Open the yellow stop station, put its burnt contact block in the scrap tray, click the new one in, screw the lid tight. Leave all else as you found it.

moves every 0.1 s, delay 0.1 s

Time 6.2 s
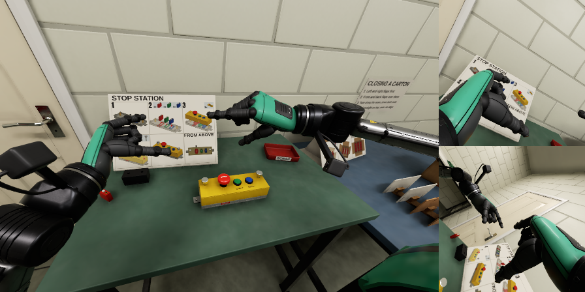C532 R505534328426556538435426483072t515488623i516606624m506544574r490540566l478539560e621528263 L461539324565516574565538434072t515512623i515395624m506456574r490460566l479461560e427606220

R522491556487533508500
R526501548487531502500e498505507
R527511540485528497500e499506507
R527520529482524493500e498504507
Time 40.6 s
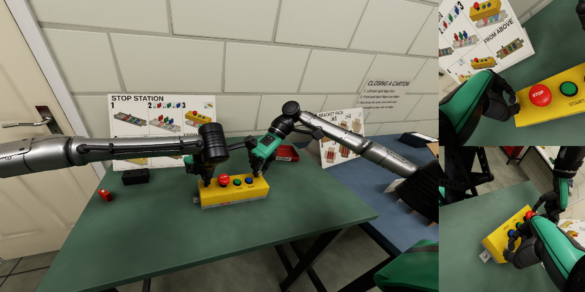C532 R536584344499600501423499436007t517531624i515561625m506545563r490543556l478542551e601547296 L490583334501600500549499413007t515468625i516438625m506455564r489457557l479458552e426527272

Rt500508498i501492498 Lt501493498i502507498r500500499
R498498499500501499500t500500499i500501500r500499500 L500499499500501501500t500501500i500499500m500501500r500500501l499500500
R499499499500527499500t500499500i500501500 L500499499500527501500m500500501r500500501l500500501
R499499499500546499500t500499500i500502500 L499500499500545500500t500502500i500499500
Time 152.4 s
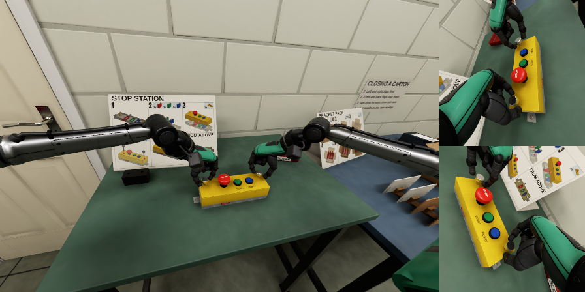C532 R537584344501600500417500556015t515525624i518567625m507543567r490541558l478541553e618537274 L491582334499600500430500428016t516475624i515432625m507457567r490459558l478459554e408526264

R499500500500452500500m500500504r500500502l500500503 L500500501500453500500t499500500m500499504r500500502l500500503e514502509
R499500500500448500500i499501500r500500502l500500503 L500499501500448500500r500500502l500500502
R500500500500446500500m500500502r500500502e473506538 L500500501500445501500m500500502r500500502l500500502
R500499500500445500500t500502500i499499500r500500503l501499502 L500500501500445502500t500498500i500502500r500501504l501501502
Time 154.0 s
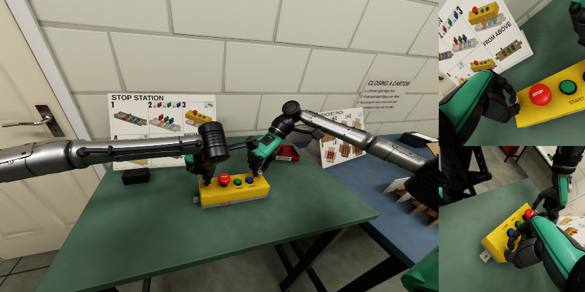C532 R536584344500600500410500455007t514531624i516562625m506544572r490541563l479539557e606541292 L491582334500600500527500404006t516468623i517438625m506457570r490460562l479461556e421529271

R501499500500553500500i503478491m500500497r500500497 L500499498500552499500m500500497r500500497l500500498e470511485
R501499500501551501500m500500497r500501497l500500498 L501499499500550499500
R501499499501549501500 L501499500500548499500t502480493i501523491m500500497r500499497l500499498
R501499499501548500500t505522492m500500497r500501497l500501498 L501499500500547499500
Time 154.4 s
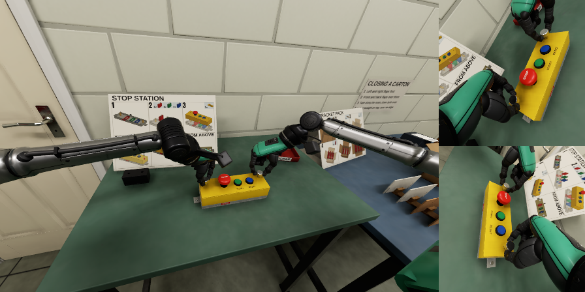C532 R537584344501600499405501531006t513532624i519562625m506544568r490541559l479539554e616538277 L491582334499600500452500412006t515467623i519437625m506457567r490460559l479460554e409533265

R500500499500548500500 L500499500500547499500
R500499499501547500500t508522492i500478491m500500497r500501498l500501499 L500499500500547499500t504479492m500499498r500499499l500499499
R500499499501548500500 L500499501500548500500e525511513
R500500500500551500500 L500499501500551500500
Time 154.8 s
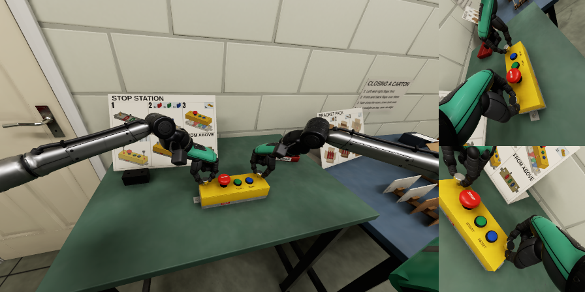C532 R537584344500600499447501585006t513532624i520562625m506544565r490542557l479540552e618536272 L491583334500600500407500463006t515468624i516438625m506457564r490459557l478459552e411542266

R499500500500552500500m500501499r500501499l500501499 L500499501500552500500i503521492m500499499r499499499l500499499
R499499500501550499500e476508539 L501499500500550500500e554489518
R499499500501540499500t505515495i500485494 L501499500500539500500t500486495i502514495
R499499500500515499500t501504499i500496499m500499500l500499501 L500499500500515501500t499496499i500503499m500501500r501500500l500501500
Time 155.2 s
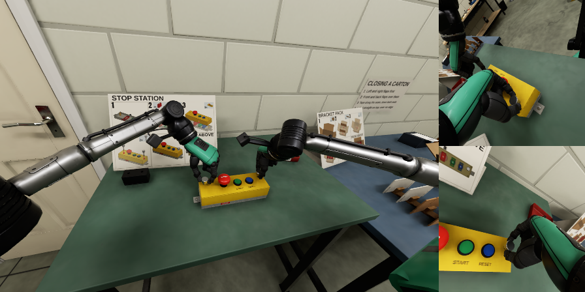C532 R537584344499600500518501598007t514532624i519562625m506545563r490543556l478541551e611539284 L491583334501600500407500536007t518469624i516438625m506455563r490458556l478458551e429541274

R499500500500488499500t500499500i500501500m500499501r500499501 L500499500500489501500t499500500i500499500r501501501l500501501e485497496
R499500500500465499500i501502500 L500499499500465501500t499501500i500498500
R500500500500452500500t500499500i501502500 L500500499500451501500t499501500i500498500
R501499500500448500500t500498500i501502500 L499500499500447500500t500501500i500498500e449491479
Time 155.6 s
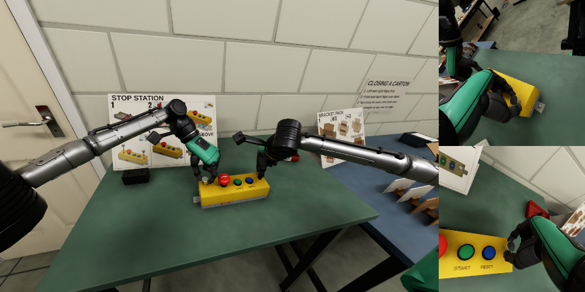C532 R536584344500600500509500600010t514529624i518563625m506544564r490542557l478540552e612539283 L491582334500600500404500527010t517471624i516437625m506456563r491459557l478459552e426540273

R501499500500448501500t500497499i501503500 L500500499500448500500t500503500i500497500
R501499500500451501500t500498500 L500500499500452500500
R501499501501455502500t500497500i498502500m500500504r500500503l501499503 L500500499501455499500m500500503r500500502l501500501e484470488
R501499501500456502500i497502500m500500506r500499504 L500500499501456500500t499501500i499499500m500501506
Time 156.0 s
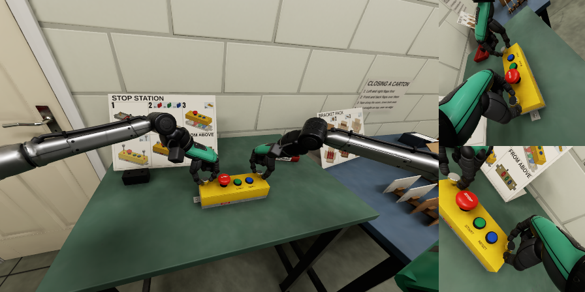C532 R536584344501600499439501579013t514527624i520566625m506544564r490542557l478540552e618537273 L491582334499600499411499454014t517473624i516434625m506456563r491459557l478459552e410534266

R500499500500456501500i497502500m500499507 L500500499500457500500i499499500m500501508r499501506l501502505e503473497
R500499500500455501500i498501500m500500506r500497504l500501504 L500500500500456500500t498501500i499498500m500500506r499501504e508495504
R499500500500451500500i498501500m500500504r500498503l500500503 L500500500500451500500m500500503l500501503e514503509
R499500500500448500500t501500500r500499503l500500503 L500499501500447500500m500500502r500500502l500500503
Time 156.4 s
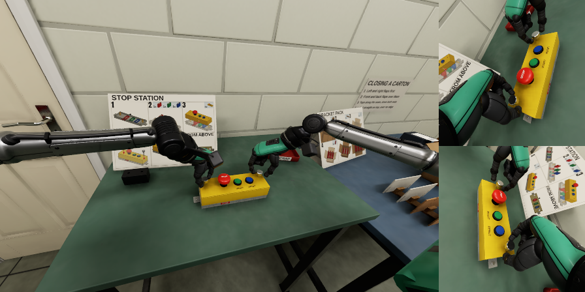C532 R537584344500600500403500525016t514525624i516568625m506543571r490540561l479540555e615538278 L491582334500600500457500410015t516474624i516432625m506457570r490460562l479461556e409524265

R499500500500446500500m500500502l500500502e472506539 L500499501500445501500m500500502r500500502l500500502
R500500500499445500500r500500502 L500500501500445502500m500500502
R500499500499445500500r500501501l500500501 L500500501500445502500m500500502r500500502l500500501
R499500499500450499500r500501501 L500499500500450501500m500499502e545513515
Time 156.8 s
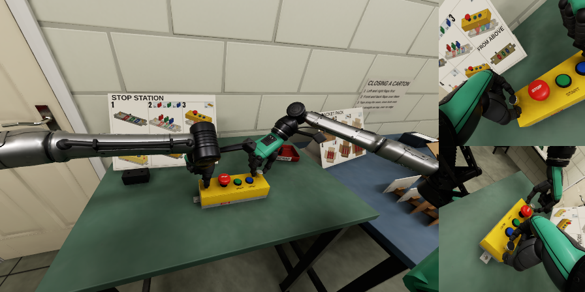C532 R537584344499600501414500449016t515525624i515569625m506543574r490539564l478540559e605541293 L491582334501600500534500406016t515475624i515431625m506457572r490460564l478461558e423523271

R499500499500470499500r500501501 L500499499500469501500
hold
R500499499500498499500
hold
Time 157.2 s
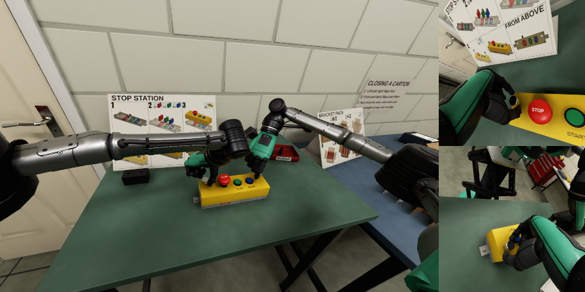C532 R536584344499600500446499416016t515525624i515569625m506543574r490540566l478540559e596542301 L491582334500600501573500432017t515475624i515431625m506456574r490460566l478461559e435526274

R501500500500500499500
R501500500500499499500t500502500i500498500 L500500500500499500500t500497500i500502500
R501500500500496500500t500504500i500496500 L501500500500495500500t500496500i500504500
R500499500500493500500 L501500499500492500500t500496500
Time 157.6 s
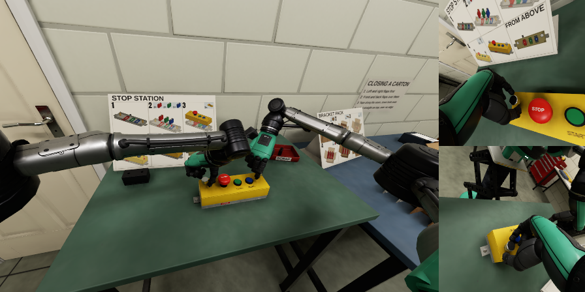C532 R537584344500600500447500415016t515525624i515569625m506543574r490540566l478540559e595542301 L491582334500600501573500432016t515475624i515431625m506456574r490460566l478461559e435527275

R500500500500493500500t500503500i500496500 L500500499500493500500t500496500i500504500
R500500500500496500500t500503500i500496500 Lt500497500i500504500
R500500499500498500500t500503500i500496500 L500500500500498500500t500497500i500504500
R500499499500503499500t500503500i499500500 L500500500500503500500t500495499i500505499m500500499l501500500
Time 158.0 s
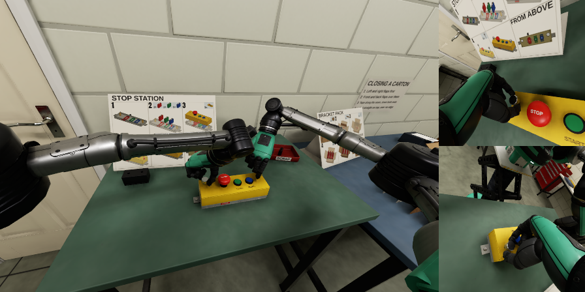C532 R537584344499600500454500411010t515529624i515565625m506543574r490540566l478540559e594542302 L491583334500600501579500439010t515470624i515435625m506456574r490460566l478461559e437527275

R500499500500520499500t500507498i501492497m500500499r500500499 L500500499500520500500t501486496i502513496m500500497r500499498l501500498
R500500500500537500500t502516495i503483494m500500497r500500497l501500498 L500500499500537500500t502478492i504521491r500500497e466506494
R501500500500548501500t502522492i504476491e533494471 L500499499500548500500i504522491m500500497l501500497
R501499500500553501500i504478492m500500497r500500497l501501497 L501499499500552500500t502477492i504523491m500500497r500500497
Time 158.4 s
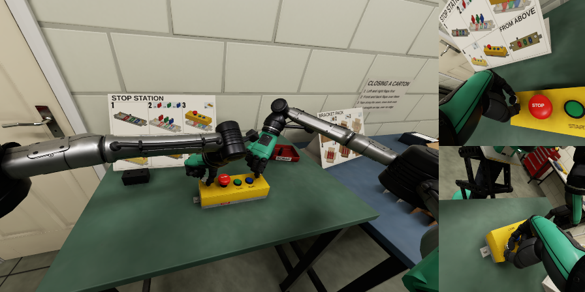C532 R537584344501600500432500427007t515531624i515563625m506543573r491540565l478540559e599542298 L491583334500600500560500420007t516468624i516437625m507456572r490460564l479461558e430528274

R501499500500554500500t503521492i504478491m500500497r500500497 L501499499500553500500m500500497r500500497l501500498
R501499500500554500500m500500497l500500498 L501499499500553499500m500500497l500500498
R501499500501553501500m500500497r499500497l500500498 L501499499500552499500t504478492m500500497r500500497l500500498
R501499500501551501500m500500497l500500498 L501499499500550499500e480511489
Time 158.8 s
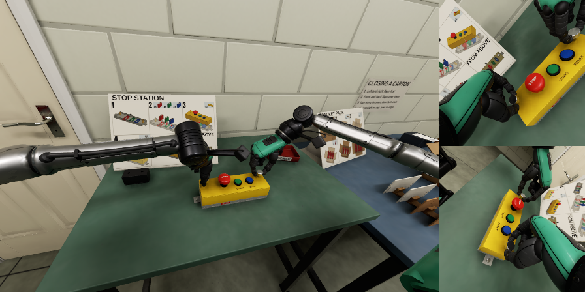C532 R537584344501600499400501496006t514532624i517562625m506543570r491540561l479540556e612539284 L491583334499600500486500401006t513467624i520437625m507456569r490460561l479461555e413531267

R501499500501549501500i502478492m500500497r500500497l500501498 L501499500500548499500t507478492m500500497r500499497l500499498
R501499500501547500500 L501498500500547499500
R501499500500547500500t504521492m500500497r500501498l500501498 L501498500500547499500t509478492i499522491m500500497l500499498
R501499500500547501500 L502499500500548500500
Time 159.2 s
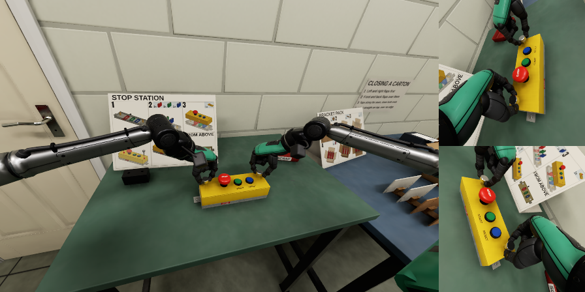C532 R537584344501600500423501563006t515532624i516562625m506543566r490540558l478541553e618537273 L491582334499600500424500435006t512467624i520438625m507456565r490459558l479460553e408537265

R501500500501548500500 L501499500501549500500t508477491m500499498r500499499l500499499e527509514
R501500500501551500500m500501498r500501499l500500499 L501498500501551500500i504521492l500499499
R500499500500552500500 L501498500500552500500
R500499500500550500500e475508540 L501499499499549500500t501477491r499499499e555489518
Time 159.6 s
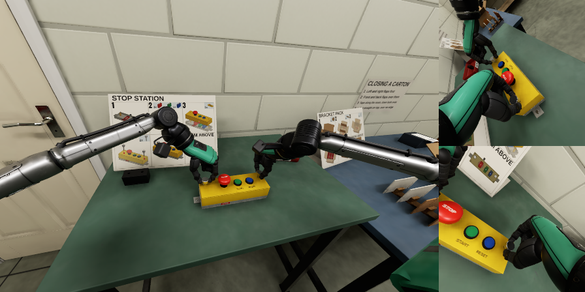C532 R537584344500600500483500599006t517531624i515562625m506544564r490541557l478542552e616538277 L491583334499600501400499501007t519468624i515438625m507455563r490459557l478459551e419543270

R500499500500537499500t501514496i502487496 L501499498500537500500t500486496i502513496r500499500e545482514
R500499500500512499500t500503499i500498499m500500501 L501498498500512501500t500498499i500502499r500500501
R500500500500486499500t501500500i500502500 L500499498500486501500t499501500i499499500r500501500
R500500499499463499500t501500500i500502500 L500499498500464501500t500501500i500498500r500501500e454499488
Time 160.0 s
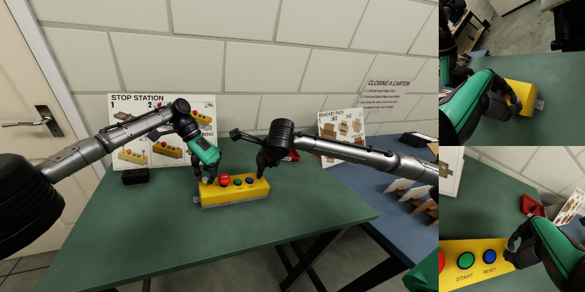C532 R537584344499600500532500595008t516530624i515561625m506544563r490542556l478541551e609540287 L491583334501600500413501548008t520469624i516438625m507455563r490458557l478458551e434539275

R501500499499450500500t501499500i500503500 L499500499500451501500t500500499i500497500
R501500500500447500500t500498500i500502500 L499500498500447500500t501501499i500497500
R501499500500448501500t500497500i500503500 L500500498500448500500t499504499i500496500m500501503r500500502l500501502e462478480
R501499500500452501500 L500500499500452499500t497504500m500501506r500500504l501502505e477463484
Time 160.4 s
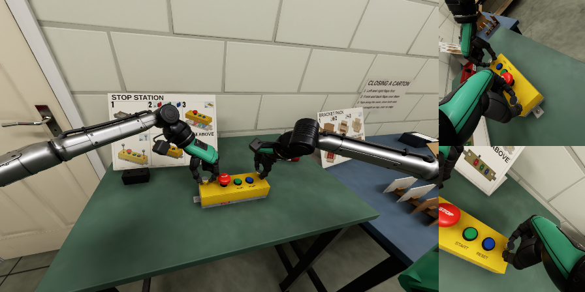C532 R537584344501600500470501595012t517528624i515565625m506544563r490542556l478541551e617537275 L491582334499600500401499487012t519472624i516435625m507455563r490459557l478459551e415537269

R501499501500456502500m500499501r500499501l500500501 L499500500500456499500r500501503l500501504
R500500501500458502500t499499500i500501500m500499505r500498503 L499501499500458500500t497501501m500500506r500501506
R499499501500458501500i500501500m500499507r500499506l501498505 L500501499500459500500m500500506l500500502
R500499500500458501500i500501500m500499507l500499503e495503510 L500500500501459500500r500500504e511479500
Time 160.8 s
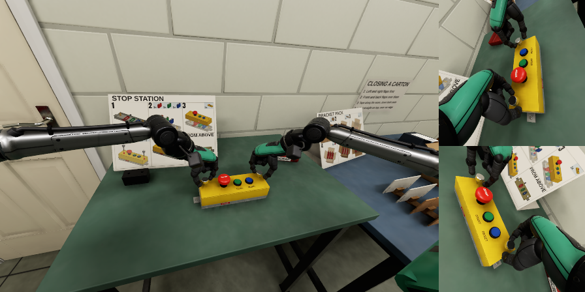C532 R537584344501600500417501556014t517526624i515567625m506544565r490541557l478541552e618537274 L491583334500600500430500428017t516476624i516432625m507456569r490460561l478460555e409522264

R500499500500454501500t499499500m500500505r500500503l501497504 L500499500500454501500i499500500r500500502l500500502e516491507
R499500501500449500500m500501503r500500502l501498503 L500499500500449501500r500500502l500500502
R499500501499446500500m500500502r500500502l501499503e473508539 L500500501500446501500
R499499500499446500500t499501500i499499500m500501502r500500504l500501503 L499499502501445501500t499497500m499500501l501501502
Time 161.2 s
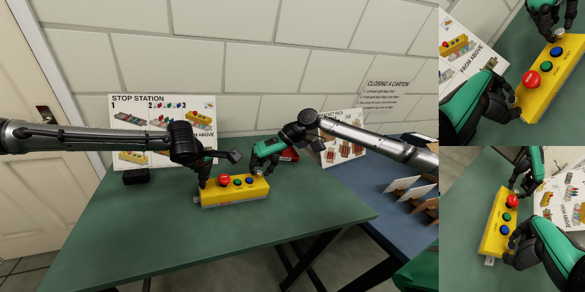C532 R537584344500600501400500491016t516525624i515569625m507543572r490540562l479538557e612540284 L491583334500600500490500400017t516475625i515432625m507456573r490460565l478460557e417515266

R499499500500445500500t499504500i499496500l500501502 L500499501500445501500t499494500i500504501e544508518
R499500499500447500500i500496500 L501499500500447501500e540529519
R499499500500462499500t500504500i501495500 L500500498500461501500t500495500i500505500e527535515
R500499500500479499500t500503500i500495500 L499500498499478501500t501496499i501505499e515525508
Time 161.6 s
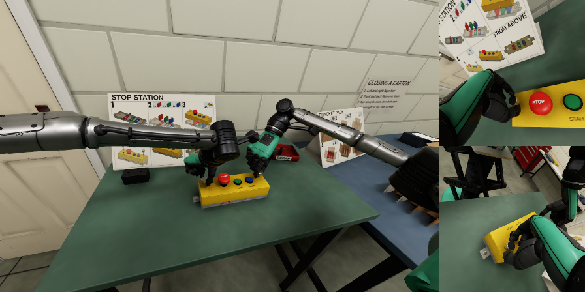C532 R537584344499600500437499422012t515528624i515566625m507544574r490540566l479539560e598542299 L491582334501600501564500423011t515471625i515434626m506457574r490460566l479461559e433519273

R500500499500490499500t500503500i499500500 L500500498499490501500t501489497i502512497m500500498r500500498l500500499e508516504
R501500499500497499500t500503499i500495498r500500499 Lt502480493i503519493m500500497r500500497l500500497
R500500500500515499500t501513496i502487495m500500497r500500497l500500498 L500500499500514500500t502475491i504524491l501500497e486507499
R500500500500534499500t503521493i504478492 L500500499500534500500i504524490m500500497r500500497
